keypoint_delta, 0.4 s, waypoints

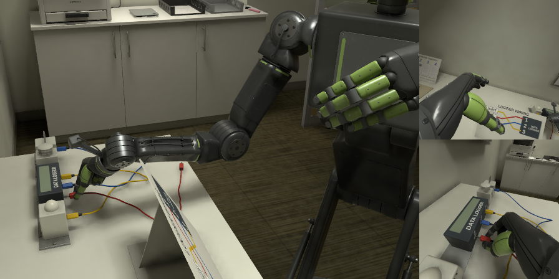R -334 671 1018, -48 86 -15, -28 1 96, 1, tips 15 36 125, 16 59 126, 6 45 63, -10 43 55, -22 42 51. L 186 226 589, -66 64 39, 62 17 77, 96, tips 15 12 123, 21 -106 124, 4 -106 125, -13 -107 122, -28 -104 102. Base. Camera 719, 1 45 89, 100 -2 0

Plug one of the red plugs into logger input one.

R496499498498499503500499495t502515495i503484494m500500500r500500500l501499501 L501500500 B500500500
